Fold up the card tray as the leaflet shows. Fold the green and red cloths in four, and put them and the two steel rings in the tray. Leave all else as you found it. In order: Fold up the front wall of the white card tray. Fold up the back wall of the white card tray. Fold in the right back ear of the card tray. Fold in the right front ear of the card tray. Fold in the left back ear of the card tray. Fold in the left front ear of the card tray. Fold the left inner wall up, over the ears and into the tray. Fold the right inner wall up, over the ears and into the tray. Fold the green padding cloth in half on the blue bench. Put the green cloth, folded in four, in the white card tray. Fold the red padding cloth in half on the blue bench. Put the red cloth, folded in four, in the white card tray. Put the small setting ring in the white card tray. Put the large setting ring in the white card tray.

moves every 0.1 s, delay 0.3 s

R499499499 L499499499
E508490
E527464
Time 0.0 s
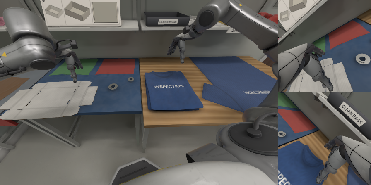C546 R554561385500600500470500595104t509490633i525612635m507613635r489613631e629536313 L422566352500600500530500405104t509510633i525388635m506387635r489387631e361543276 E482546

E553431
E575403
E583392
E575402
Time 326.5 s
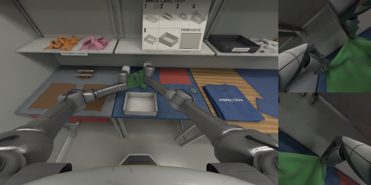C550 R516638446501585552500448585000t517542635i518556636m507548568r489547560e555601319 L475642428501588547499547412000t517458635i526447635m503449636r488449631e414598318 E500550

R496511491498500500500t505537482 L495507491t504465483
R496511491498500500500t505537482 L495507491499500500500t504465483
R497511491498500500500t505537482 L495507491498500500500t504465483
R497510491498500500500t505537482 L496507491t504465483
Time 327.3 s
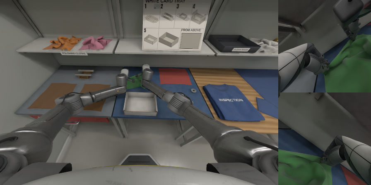C550 R513646441501588548500452588000t517542635i518556636m507548568r489547560e554605316 L472648423501590544499544410000t517458635i526447635m503449636r488449631e411601314 E500550

Rt505537482 Lt504465483
Rt505537482 Lt504465483
Rt504531486i505471485m500500501r500499501 Lt503471486i495515493m502507495r500496501
R501498498t501511494i501494496m500499506r500498505 L500498498t500490495i498498499m502495499r500485503
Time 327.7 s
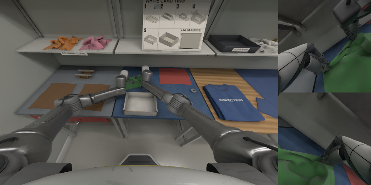C550 R512649439501588547500453588000t517542635i518556636m507548568r489547560e553606316 L471649421501590544500544410000t517458635i526447635m503449636r488449631e409602313 E500550

R501497498t498489499i498517501r500497508 Lt498513499i500483500m502480500r499479501
R501497497t497482500i498519500m500498509r500499506 L500497498t497520500i504481500m502480500r500479500
Rt497478500i498523499m500500507r500499506 Lt496524501i502482500m502483500r501489498
R500497498t498488500i499511499m500500506r500499504 L501497498t498512500i501489499m501489500r501492499
R500496498i500504500r500499503 L501497498t500503500i500496499
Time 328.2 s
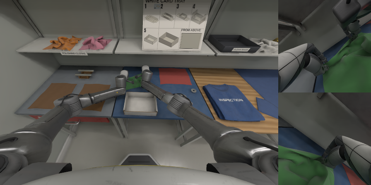C550 R512648439501588547500453588000t517539634i518563636m507547573r489544566e554606316 L471649421501590544500544410007t517460633i524437636m505437635r488433633e409602313 E500550

Rt500501500i500499500 L501497498
R501497497i500498500 L501497498i499500500
L500497498t500499500
L500498498
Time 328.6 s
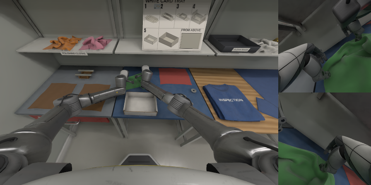C550 R512648439501588547500453588024t514523634i516579635m507547580r489543571e554606316 L471648421501590544500544410039t514477634i525422635m507423635r489422632e409602313 E500550

hold
hold
hold
R501498498
R501495497 L500496499
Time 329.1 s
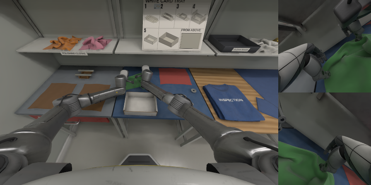C550 R512647438501588547500453588022t514524634i516578635m507547580r489543571e555606315 L471648420501590544500544410038t514476634i524422635m506422635r489422632e408602313 E500550

R502483495499500500500 L499489497499500500500e497491505
R504471491498500500500 L498481496498500500500
R508470484497500500500e523499501 L497478494497500500500
R513477479495500500500 L496480491496500500500
R517484475494500500500 L495484487494500501500
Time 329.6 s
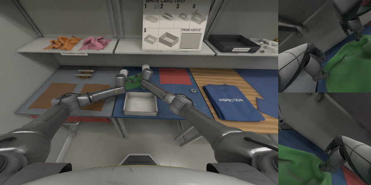C550 R512643437501589546500454589022t514524634i516578635m507547580r489543571e557607315 L471645420501590543500543410038t514476634i524422635m506422635r489422632e407601313 E500550

R519488473493500500500 L494489484493500501500
R519492471492500500500 L493492482493500500500
R517493469492500500500 L494492481492500500500
R515495468491500500500 L493492480492500500500e488487501
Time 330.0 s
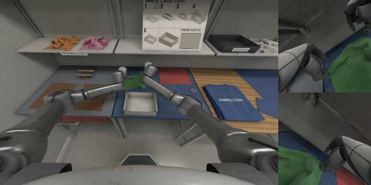C550 R518634428501592540500460592022t514524634i516578635m507547580r489543571e568608314 L469638416500593537499537407038t514476634i524422635m506422635r489422632e402595315 E500550

R514498468491500500500e520501494 L494492481493500500500
R513499468491500499500e518501493 L494493481493500500500
R513500467490500499500e515502492 L494493481492500500500
R513499467490500500500e514503492 L494493481492500500500
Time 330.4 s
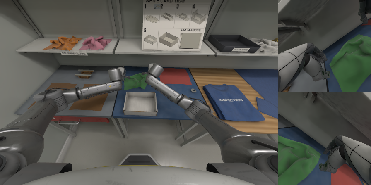C550 R525632415500596529500471596022t514524634i516578635m507547580r489543571e578611309 L465636407500596527500527404038t514476634i524422635m506422635r489422632e396591314 E500550

R512499470491500500500e513503493 L494493482493500501500
R508499482e507500497 L497495489
L499498496498500500500
hold
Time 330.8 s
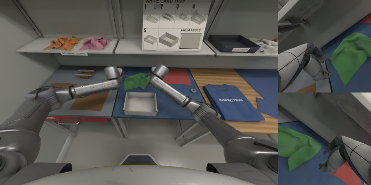C550 R530632401500599517500483599022t514524634i516578635m507547580r489543571e586613305 L463633399501599517500517401038t514476634i524422635m506422635r489422632e390587313 E500550

hold
hold
hold
R501499498
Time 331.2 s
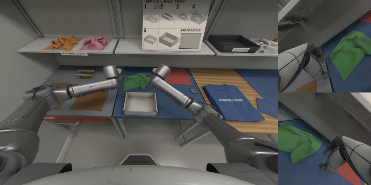C550 R531632398500599514500486599022t514524634i516578635m507547580r489543571e589613303 L462633397500599514499514401038t514476634i524422635m506422635r489422632e389585313 E500550

R501499498
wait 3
Rt499496501i500506502m500500505r500500502
Rt497485502i502516502m499504523r500499517
Rt496474501i505527501m498528547r498514544
Rt496475499i506526498m499553548r497547557
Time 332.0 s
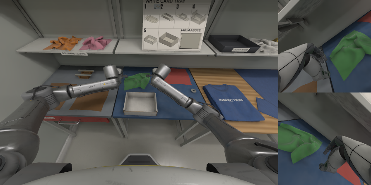C550 R531632398500599514500486599022t514524634i516578635m507547580r489543571e589613303 L462633397500599514499514401038t514476634i524422635m506422635r489422632e389585313 E500550

Rt497480497i506516498m500561530r498563542
Ri504508498m502541508r501551516
Rm501518500
Ri501503499r502513498
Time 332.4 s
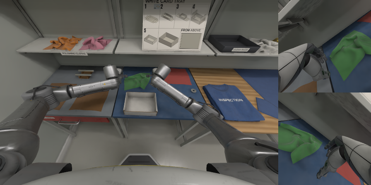C550 R531632398500599514500486599072t510500636i521605637m505571627r487555616e589613303 L462633397500599514499514401038t514476634i524422635m506422635r489422632e389585313 E500550

R499499499 L501499499t499503500i500497500m500497500r500497500
R493501501501498500500m500501500 L504502501501501500500t499506500i500494500m500494500r500493500
R487503504503495500500r500502500 L507505503501502500500t498509500i500491500m500491500r500490500
R484504505504494501500 L508507503501503500500t498511500i500490500m500489500r500489500
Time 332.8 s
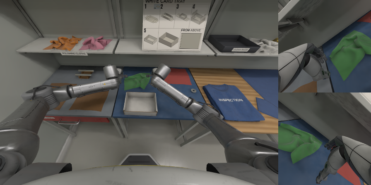C550 R531632398500599514500486599104t509490633i525612635m506612635r488607632e589613303 L462633397500599514499514401038t514476634i524422635m506422635r489422632e389585313 E500550

R484504505504494501500 L508506503502503500500t498511500i500489500m500489500r500489500
R484504504504494501500 L508506502502503500500t498511500i500489500m500489500r500489500
R485504504504495501500 L508506502502503500500t498511500i500489500m500489500r500489500
R485504504504495501500 L508506503502503500500t498511500i500489500m500489500r500490499
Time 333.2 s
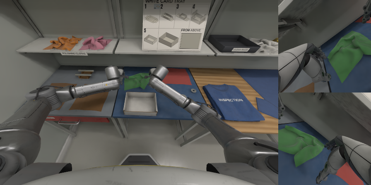C550 R527634400499599517494483598104t509490633i525612635m506613635r489613631e587613304 L465635399501599515497515401056t513485634i524413635m507413635r489412632e391587313 E500550

R485504505504494501500 L508506503m500493500
R484504505504494501500 L508506502501502500500
R484503504505494501500 L508506502502503500500r500499500
R485503504505494501500 L508506503502503499500
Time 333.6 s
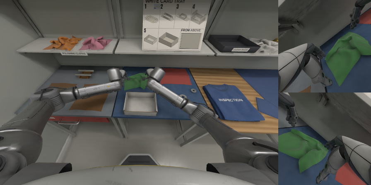C550 R519636402497597523486477596104t509490633i525612635m506613635r489613631e584614304 L468638401501598517492517402087t510501634i525397635m507397635r489397631e393589314 E500550

R485504504504494501500 L508507503502503499500
R485504505504494501500 L508507503501503500500
R485505504504495501500 L506508502501502500500
R489508503503497501500 L504508501
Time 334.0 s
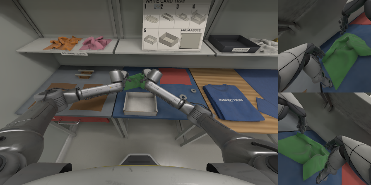C550 R512638405493596528477471593104t509490633i525612635m506613635r489613631e581615304 L472641402503598519489519403091t510503634i525395635m507396635r489395631e396591314 E500550

R492512501502498501500 L502510499
R494515500e495503499 L501510499
R497516499 L501510499
R499513499 L500509499e503503500
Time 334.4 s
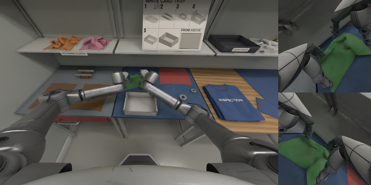C550 R506641407491594532472467590104t509490633i525612635m506613635r489613631e578616305 L474645403503598520486520403091t510503634i525395635m507396635r489395631e398593314 E500550

R500509499 L500508499
R501504499 L500504499
Lt500499500
hold
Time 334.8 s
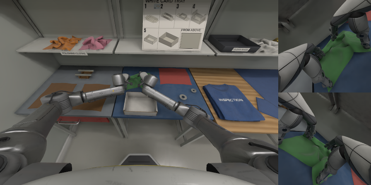C550 R504647408490594532471466590104t509490633i525612635m506613635r489613631e576617303 L474650403503598520486520403091t510503634i525395635m507396635r489395631e399596313 E500550

hold
R508502496499501500500 L499502494501500500500
R515502493499503500500 L497502490
R519502492499504500500 L497502490
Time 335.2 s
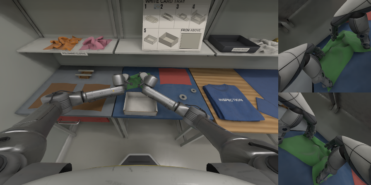C550 R505648408490594532471466590104t509490633i525612635m506613635r489613631e576618304 L474650404503598520486520403091t510503634i525395635m507396635r489395631e399595314 E500550

R519502493499504500500 L498502493t500502499
R519502494498504500500 L500502495t500503499
R519502494498504499500t500498499 L500502495
R519502494498504499500 L499502495
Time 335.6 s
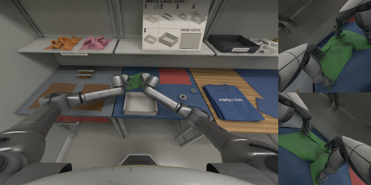C550 R510648405492595531475468591104t509491633i525612635m506613635r489613631e579619302 L473650401503598520486520403089t510500634i525395635m507396635r489395631e398596312 E500550

R518502494499504500500 L499502494t499503500
R518501494499504500500 L499502494t499504500
R519501493498505499500 L499502494
R519502494498505499500 L499502495
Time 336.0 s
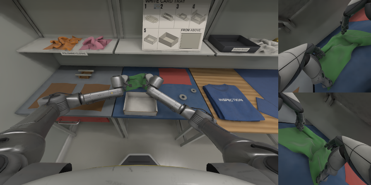C550 R518649403494596528480472594104t509490633i525612635m506613635r489613631e583619299 L473650399503598520486520403089t510501633i525395635m507396635r489395631e397596311 E500550

R519501494499504499500 L499503495
R519501493499504499500t500500499e511499495 L499503495
R518501493499504500500t500501500 L499503494
R511501496499502500500t500503500
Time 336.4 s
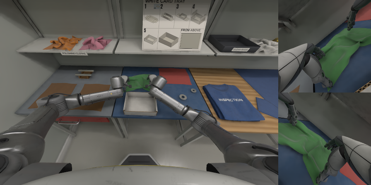C550 R525649400496597525486474596104t509490632i525612635m506613635r489613631e587620297 L472650398503598520486520403091t510503634i525395635m507396635r489395631e396597311 E500550

Rt501505502
hold
Rt500503501
Lt500502499
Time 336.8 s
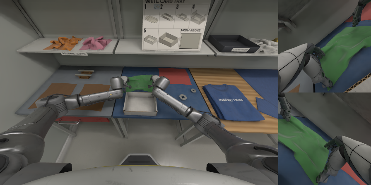C550 R531650399498597524490476597104t509491632i525612635m506613635r489613631e590620294 L472650396503598520486520403091t510503634i525395635m507396635r489395631e395597310 E500550

R500499500t501505502i500497501m500498500r500498500 L500501499t500500499i500502500m500502500r500502500
R500494501t501507501i500493501m500495500r500495500 L500496499t501496500i500506500m500505500r500506500
R500488502t502509500i500490500m500491500r500492500 L500490501t501492500i500509500m500509500r500509500
R499489504498501500500t501508499i500489500m500490500r500490500 L500489505499499500500t502489501i500510500m500510500r500511500
R499493507496502500500t501507499i500491499m500489500r500489500 L501493508497497500500t501494500i500505500m500505500r500505500e508490512
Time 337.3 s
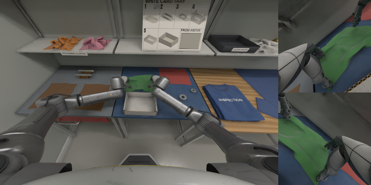C550 R531649398498597523490477597102t509493634i525612635m506613635r489613631e591620295 L472650396503598520486520403091t510503633i524396635m507396635r489395631e395597310 E500550

R499498509495503500500i500491500m500489500r500489500 L502497511496496500500t501494500i500505500m500505500r500504500
R499499510495503500500t501506500i500496500m500494500r500495500 L502499513495496501500t500499500i500501500m500501500
R498500510494503499500i500495500m500495500r500495500 L501499513495497501500t500492500i500505500m500503500
R498500510494503499500t500504500i500498500m500499500r500496500 L502499512496497500500t500499500i500501500m500501500
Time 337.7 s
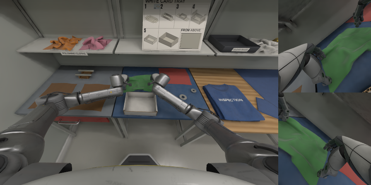C550 R531646400498598520491480598079t511504634i525598636m506601635r489601631e590618298 L472647398503598518488518402071t511493634i524406635m507406635r489406631e396594312 E500550

R498500510495503499500t501512500i500493500m500496500 L501499512496496500500t500494500i500503500m500502500
R498499510495503500500t500501500i500499500m500498500 L501499513495496501500t500501500i500499500m500501500
R499500509495502500500 L502499512495496501500
R500502509495502500500 L501500512496497500500
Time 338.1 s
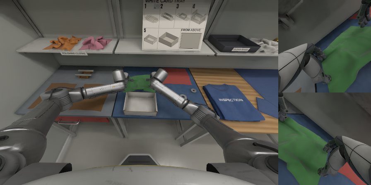C550 R530647404500599513495487599067t512510634i525592635m506594635r489595631e585614303 L473647403501599511492511401064t512489634i524409635m507408635r489408631e401592316 E500550

R499504510497502500500 L501504511498498500500
R499507509 L500507510t500501500
R499508505500500500500 L501508505
R500507501 L500507501m500499500
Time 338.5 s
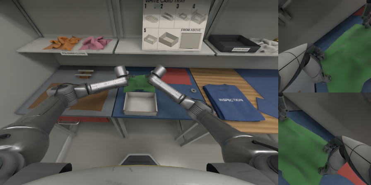C550 R530647408500600505499495600062t512512634i525590635m506592635r489592631e580611309 L473648408500600504498504400063t512488634i524409635m506409635r489408631e407589321 E500550

R501506499 L500506499
R500505499 L500505499
hold
R500501499 L500502498
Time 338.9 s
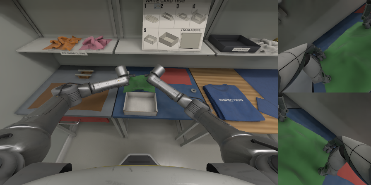C550 R530651411500600502500498600064t512511634i525591635m506592635r489592631e577610310 L474651412500600502499502400064t512489634i524409635m506409635r489408631e411590321 E500550

hold
hold
Rt501504500i500497500m500496500r500497500 Lt501496500i500504500m500504500r500504500
Rt501507500i500493500m500493500r500493500 Lt501493500i500507500m500507500r500507500
Rt502510500i500490500m500490500r500490500 Lt502490500i500510500m500510500r500510500
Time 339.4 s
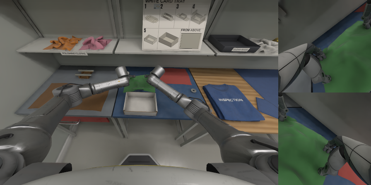C550 R530652412500600502500498600064t512511634i525591635m506592635r489592631e577610310 L474652412500600503499503400064t512489634i524409635m507409635r489408631e411591321 E500550

Rt502512500i500489500m500489500r500489500 Lt502488500i500511500m500511500r500511500
Rt502511500i500489500m500489500r500489500 Lt502489500i500511500m500511500r500511500
Rt502510501i500489500m500489500r500489500 Lt502490500i500511500m500511500r500511500
Rt501509501i500495500m500495500r500495500 Lt501491501i500505500m500505500r500505500
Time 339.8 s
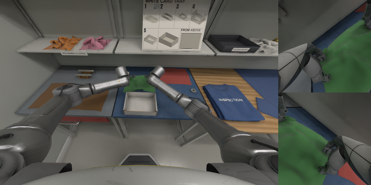C550 R530652412500600502500498600053t513516634i525584635m506585635r489585631e577610310 L474652412500600502499502400054t513485634i524416635m506415635r489414631e411591322 E500550

Rt501504500i500495500m500495500r500495500 Lt501492501i500504500m500505500r500505500
Rt501511497i500492498m500495499r500494500 Lt500490498i500507498m500504499r500506500
Rt502522493i499485496m500491497r500491500 Lt502478493i499515496m500509497r500509500
Rt502525491i498484495m500491497 Lt503473490i498518495m500511497r500508500
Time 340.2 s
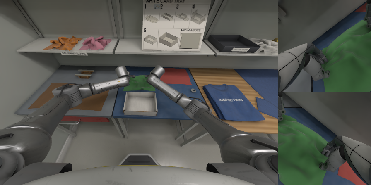C550 R530652412500600502500498600028t515528635i525572635m506572636r489573631e577610311 L474652412500600503499503400029t515473634i524428635m506428635r489427631e411591322 E500550

Rt501515495i499491497r500495500 Lt501484494i499511497m500507498
Rt499503499i500497499m500498500r500497500 Lt499495499i500505499m500503500r500504500
Rt498499501i500498500m500500501r500497500 Lt499499500i500503500m500501501r500503500
Rt498496502i500499501r500497500 Lt498502501i500502500r500503500
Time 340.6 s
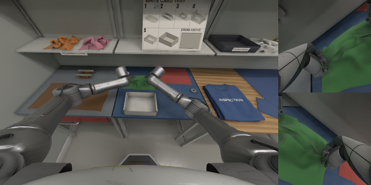C550 R530653412500600502500498600001t518545630i524560633m506563633r489564631e577610310 L474653412500600503499503400002t518457630i524440633m507437633r489436631e411591321 E500550

Rt498495502i500500501m500500501 Lt498503502i500501501r500503500
Rt498495502r500497500 Lt498504502i500500501m500501501r500503500
Rt499496502i500501501 Lt499504502
Rt499496501 Lm500501501r500503500
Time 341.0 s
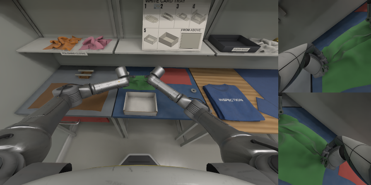C550 R530653412500600503500497600003t517542631i524559634m506563634r489560632e577611310 L474653412500600503499503400003t517458631i524441634m507438634r489440631e411591321 E500550

Ri500501501m500500501
Rt499497501r500499500 Lt499503501
Lr500501500
hold
Rm500499500r500499500 Lt499503501
Rt500503499i500497499m500498499 Lt500498500i500503500m500502500
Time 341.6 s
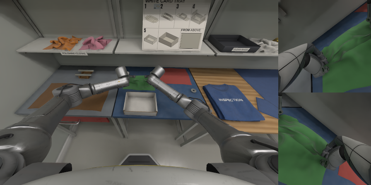C550 R530652412500600503500497600008t516537633i524561635m506562635r489557632e577610310 L474653412500600503499503400005t517461633i524441635m507440635r489444631e411591321 E500550

Rt501513496i499491497m500495498 L500500499t501488496i499508497m500505498
R500500499t502524490i498486494m500492496 Lt502477491i498514495m499508497r500501500
R500499499t503526489i498486494m500492497 Lt503473488i497516493m499509496r500502500
Rt502525489i498486494r499499500 Lt503473488
Rt502524489m500493497 Lt503473487i498517492r500502500
Rt502525488i497484493m499491496r500497500 Lt503473487m500508496
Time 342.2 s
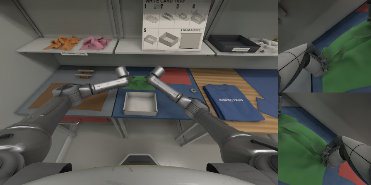C550 R530653412500600502500498600000t517542632i524557634m506559634r489557632e577610310 L474653412500600503499503400001t517459633i524443634m506442634r489445632e411591321 E500550

Rt502525488 Lt503473487
Rt503525488 Lt503474488i492513494m500509496r500502500
Rt503526488i498483493 Lt502475489
Rt503526488 Lt502475488i492513494
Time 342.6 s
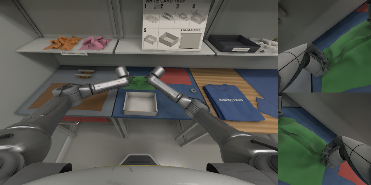C550 R530652412500600503500497600000t518543632i524557634m507559634r488555632e577610310 L474653412500600503499503400000t517457632i530445634m506443634r489447632e411591321 E500550

Rt503526488 Lt503475488i493516493
Rt503526488m500491497r500499500 Lt503475488
Rt503526488 Lt503475489i496519492
Rt503526488i492486494r500498500 Lt502475488
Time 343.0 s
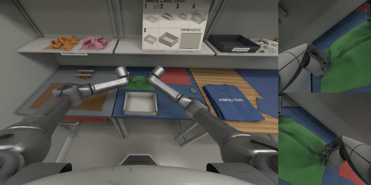C550 R530652412500600503500497600000t518544632i527556635m505558634r489554632e577610310 L474653412500600503499503400000t518456632i528444635m506443634r489448632e411591321 E500550

Rt503526488m500491496 Lt503475488i497521491m500508497
Rt503526488i493484493m500490496 Lt503475488i492516492
Rt503526488i497480491 Lt503475488m500509496
Rt503526488 Lt503474488i494518492
